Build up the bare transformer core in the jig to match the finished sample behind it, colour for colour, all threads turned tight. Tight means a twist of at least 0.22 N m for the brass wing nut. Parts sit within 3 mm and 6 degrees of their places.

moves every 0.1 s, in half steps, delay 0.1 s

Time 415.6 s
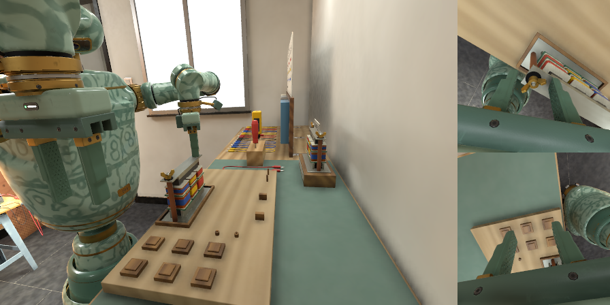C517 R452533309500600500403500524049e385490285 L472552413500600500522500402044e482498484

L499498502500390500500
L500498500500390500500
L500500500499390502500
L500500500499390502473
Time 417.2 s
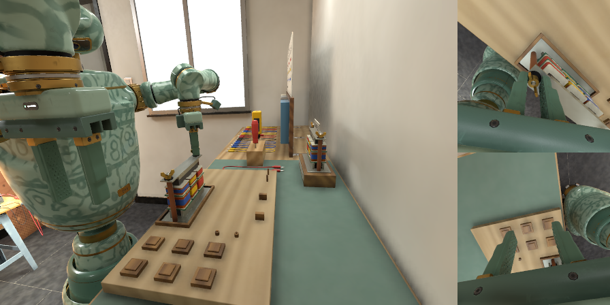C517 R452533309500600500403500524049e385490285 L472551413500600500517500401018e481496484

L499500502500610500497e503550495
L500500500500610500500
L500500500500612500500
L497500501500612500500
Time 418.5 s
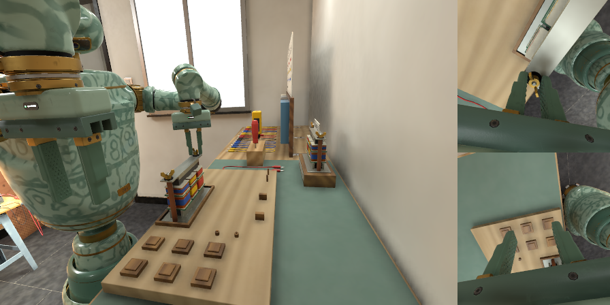C517 R452533309500600500403500524049e385490285 L472552413500600500400500491018e482516481

L499498502500408500526
L498498499500390500500
L498498499500388500500e501460506
L500498500500390500500
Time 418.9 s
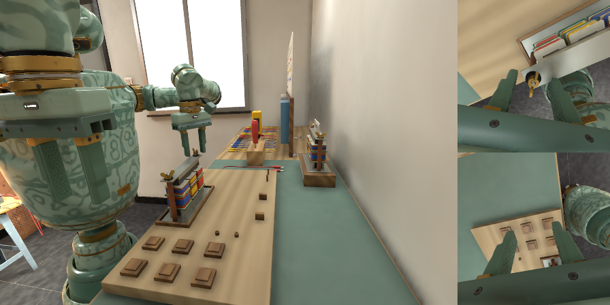C517 R452533309500600500403500524049e385490285 L472552413500600500426500432044e482509483

L499500502499390502500
L499498502499388502500
L499498502500390500500
L500498500500390500500
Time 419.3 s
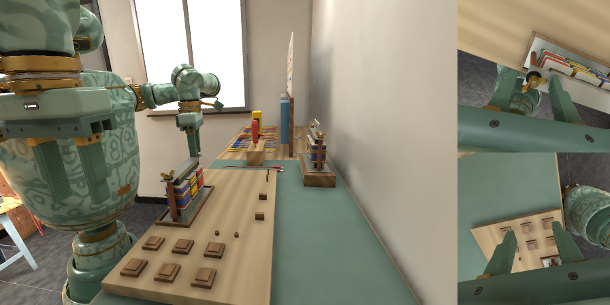C517 R452533309500600500403500524049e385490285 L472552413500600500501500400044e482500484

L498498499500390500500
L498498499500390500500e493460500
L499498502500390500500
L499500502500390500500
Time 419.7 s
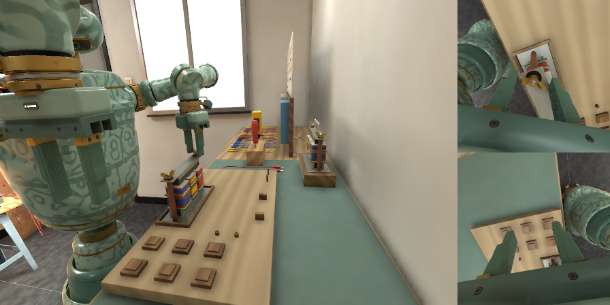C517 R452533309500600500403500524049e385490285 L472552413500600500575500434044e480490484

L500500500499390502473
L500498500499390502500
L499498502500404500500
L499498502500482500500
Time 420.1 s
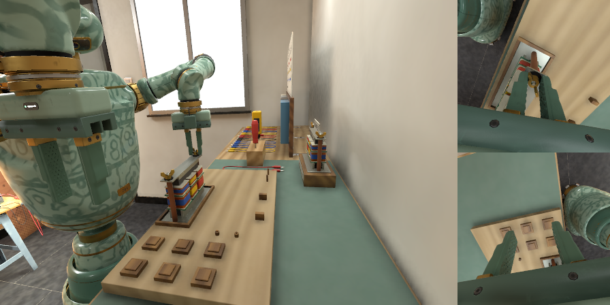C517 R452533309500600500403500524049e385490285 L472552413500600500600500510017e478481483

L498498499500566500500
L500500500500604500500
L499500502500612500500
L499500502500614500500
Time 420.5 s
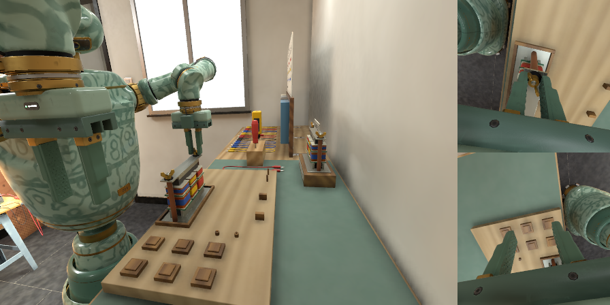C517 R452533309500600500403500524049e385490285 L472552413500600500589500455018e479486484

L500500500500612500500
L500500500500610500500
L500500500500610500500
L500500500498610499500
